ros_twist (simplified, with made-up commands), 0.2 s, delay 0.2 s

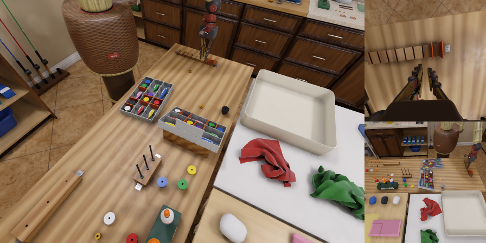R 329 525 81, 0 -1 -100, 83 55 0, 13. Base. Camera 1139 -46 707, -52 29 -81, 43 90 5

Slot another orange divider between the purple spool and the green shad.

twist: {linear: {x: -0.012, y: 0.066, z: -0.015}, angular: {x: -0.02, y: 0.01, z: 0.00}}
gripper: {position: 0.013}
cmd_vel: {linear: {x: 0.000, y: 0.000}, angular: {z: 0.00}}
